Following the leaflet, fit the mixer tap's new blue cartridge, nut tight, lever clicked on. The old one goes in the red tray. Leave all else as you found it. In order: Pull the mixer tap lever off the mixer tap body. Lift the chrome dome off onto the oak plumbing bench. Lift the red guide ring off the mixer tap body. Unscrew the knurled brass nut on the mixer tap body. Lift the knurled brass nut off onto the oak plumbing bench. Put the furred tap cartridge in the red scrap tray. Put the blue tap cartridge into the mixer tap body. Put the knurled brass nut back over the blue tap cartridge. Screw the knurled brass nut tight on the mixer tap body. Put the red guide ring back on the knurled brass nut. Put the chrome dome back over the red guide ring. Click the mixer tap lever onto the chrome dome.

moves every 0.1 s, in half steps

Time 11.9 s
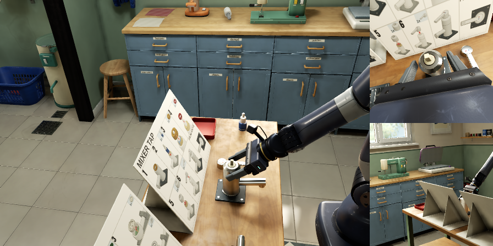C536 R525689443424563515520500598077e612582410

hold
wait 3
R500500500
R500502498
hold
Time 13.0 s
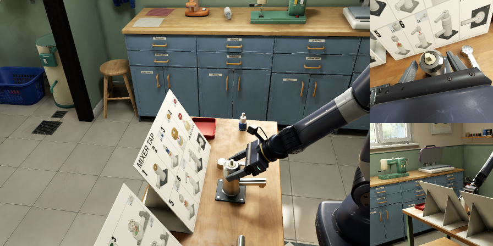C536 R525689442424563516520500598077e611582410

R502502502
hold
R502502500
hold
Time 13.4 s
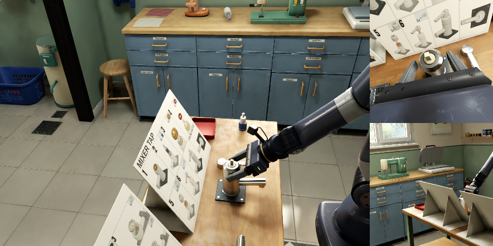C536 R525689442424563516520500598077e611582410

R500500500500500500460
R500500500500500500460
R500500500500500500460
R502500502500500500460
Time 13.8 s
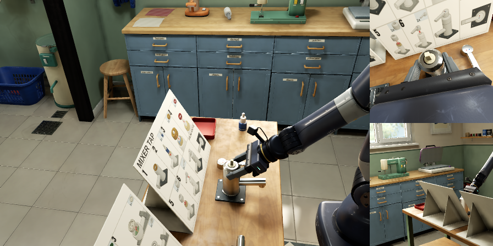C536 R525689442424563516520500598056e611582410

R502500502500500500460
R500500500500500500490
R500500500500500500490
R500500500500500500490
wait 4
R500484500
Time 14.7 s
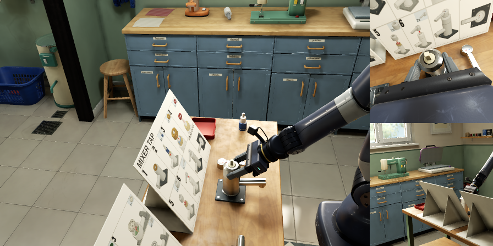C536 R526689442424563516520500598056e611582410

R500470500
R502460498
R502456498
R502454498500498498500
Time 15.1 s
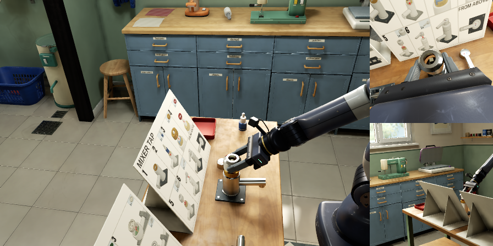C536 R525680442424562516520499598056e619581406

R502454502
R505454505
R510454510
R526466527
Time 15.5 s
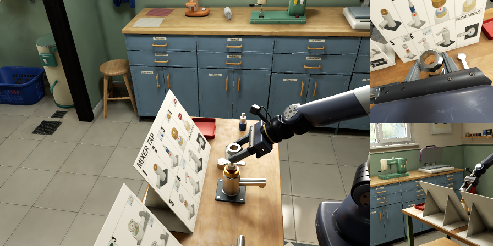C536 R526671443423562516520499598056e628582400

R543482546
R554504562498502500500
R565520574
R565536574
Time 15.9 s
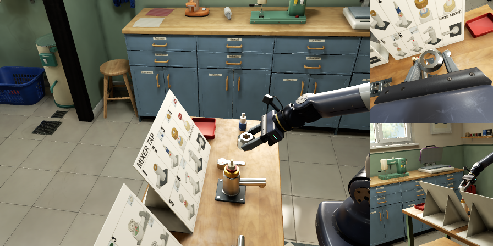C536 R540672458424563515520500598056e627582398

R560548571
R557560566502500500500
R557568564
R549574557
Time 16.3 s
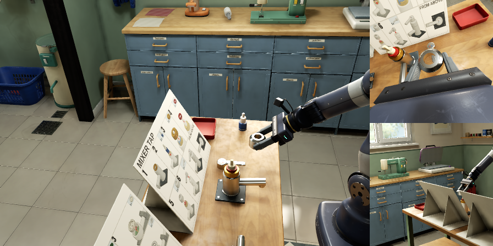C536 R552685472424563515520500598056e618582412

R541582548500502500500
R527590531
R514590516
R503576505502500500500
